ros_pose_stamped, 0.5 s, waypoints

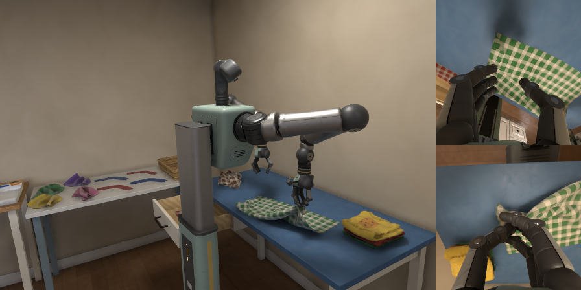R 302 -265 1002, -5 0 -100, 0 100 0, 0, tips 0 0 141, 23 -5 141, 0 15 149, -23 -6 142. L 411 153 1042, 0 0 -100, 51 -86 0, 40, tips 0 29 145, 23 -28 147, 0 -28 146, -23 -28 147. Base. Camera -645 -1138 1559, 49 84 -21, 86 -51 -5
right_pose: {position: {x: 0.3022, y: -0.2648, z: 1.0016}, orientation: {x: 0.000, y: -1.000, z: 0.002, w: 0.027}}
right_gripper: {position: 0.0000}
right_thumb: {thumb_x: 0.0000, thumb_y: 0.0003, thumb_z: 0.1414}
right_index: {index_x: 0.0230, index_y: -0.0054, index_z: 0.1409}
right_middle: {middle_x: 0.0000, middle_y: 0.0149, middle_z: 0.1491}
right_ring: {ring_x: -0.0230, ring_y: -0.0061, ring_z: 0.1416}
left_pose: {position: {x: 0.4112, y: 0.1532, z: 1.0425}, orientation: {x: 0.964, y: 0.265, z: -0.002, w: 0.000}}
left_gripper: {position: 0.0397}
left_thumb: {thumb_x: 0.0000, thumb_y: 0.0295, thumb_z: 0.1453}
left_index: {index_x: 0.0230, index_y: -0.0277, index_z: 0.1468}
left_middle: {middle_x: 0.0000, middle_y: -0.0279, middle_z: 0.1464}
left_ring: {ring_x: -0.0230, ring_y: -0.0281, ring_z: 0.1466}
base: {forward: 0.0000, left: 0.0000, turn_left: 0.000}

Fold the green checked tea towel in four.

right_pose: {position: {x: 0.3064, y: -0.2400, z: 1.0022}, orientation: {x: -0.001, y: -1.000, z: 0.002, w: 0.027}}
right_thumb: {thumb_x: 0.0000, thumb_y: 0.0146, thumb_z: 0.1324}
right_index: {index_x: 0.0230, index_y: -0.0054, index_z: 0.1408}
right_middle: {middle_x: 0.0000, middle_y: -0.0081, middle_z: 0.1400}
right_ring: {ring_x: -0.0230, ring_y: -0.0056, ring_z: 0.1416}
left_pose: {position: {x: 0.4115, y: 0.1527, z: 1.0425}, orientation: {x: 0.964, y: 0.265, z: -0.002, w: 0.000}}
left_gripper: {position: 0.0399}
left_thumb: {thumb_x: 0.0000, thumb_y: 0.0290, thumb_z: 0.1453}
left_index: {index_x: 0.0230, index_y: -0.0278, index_z: 0.1467}
left_middle: {middle_x: 0.0000, middle_y: -0.0280, middle_z: 0.1463}
left_ring: {ring_x: -0.0230, ring_y: -0.0282, ring_z: 0.1465}
base: {forward: -0.0023, left: -0.0232, turn_left: 0.000}
